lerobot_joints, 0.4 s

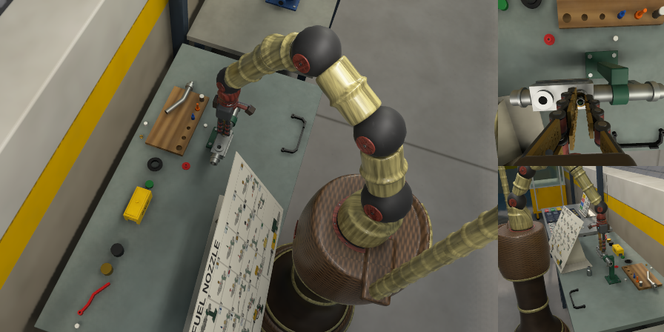R joints 31 29 29 91 0 30 -26, 526 -293 217, 1 0 -100, -8 -100 0, 12. Torso joints 424. Base. Camera 374 526 1556, 2 -46 -89, -97 -23 9
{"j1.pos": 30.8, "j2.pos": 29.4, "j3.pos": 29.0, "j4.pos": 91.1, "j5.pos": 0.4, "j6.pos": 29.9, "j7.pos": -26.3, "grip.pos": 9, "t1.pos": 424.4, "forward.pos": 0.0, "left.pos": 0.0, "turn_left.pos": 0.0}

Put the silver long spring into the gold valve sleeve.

{"j1.pos": 30.7, "j2.pos": 29.5, "j3.pos": 29.1, "j4.pos": 91.0, "j5.pos": 0.4, "j6.pos": 29.7, "j7.pos": -26.3, "grip.pos": 20, "t1.pos": 424.3, "forward.pos": 0.0, "left.pos": 0.2, "turn_left.pos": 0.0}
